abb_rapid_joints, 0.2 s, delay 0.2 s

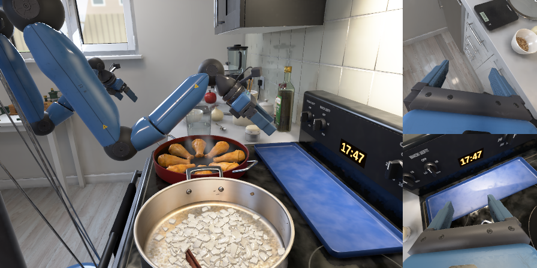R joints 33 16 114 -19 -86 -160, 505 -575 161, 39 -64 -67, -86 -52 0, 80. L joints -5 4 131 -9 -94 -170, 536 213 143, 66 10 -75, 16 -99 0, 94. Torso joints 725. Base. Camera -132 -892 388, 69 63 -34, 67 -75 -3
T_ROB_R: MoveAbsJ [32.6,16.3,114.3,-19.1,-85.8,-160.1], vmax, fine, tool0;
T_ROB_R: g_MoveTo 79.6;
T_ROB_L: MoveAbsJ [-4.8,3.9,131.5,-9.1,-94.4,-170.3], vmax, fine, tool0;
T_ROB_L: g_MoveTo 94.0;
Set_torso [725.5];
Set_base [0.0,0.0,0.0];

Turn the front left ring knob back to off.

T_ROB_R: MoveAbsJ [41.7,10.3,127.1,-16.5,-95.6,-163.8], vmax, fine, tool0;
